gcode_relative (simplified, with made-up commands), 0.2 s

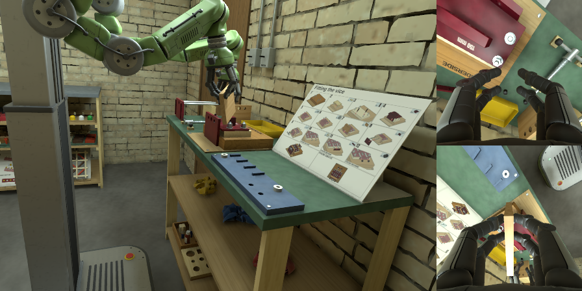R 440 -140 1061, 23 3 -97, -79 59 -17, 8, tips 18 -12 146, 18 12 146, -18 11 146, -18 -12 146. L 564 113 999, -1 0 -100, -50 86 0, 27, tips 18 22 146, 18 -21 147, -18 -22 147, -18 22 147. Base. Camera 92 -975 1153, 37 88 -29, 93 -36 8

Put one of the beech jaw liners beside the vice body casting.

T1 G91 G1 X-23.9 Y10.2 Z0.9 A-2.5 B-0.6 C13.3 S0.0
T2 G91 G1 X0.0 Y0.0 Z0.0 A0.0 B0.0 C0.0 S27.8
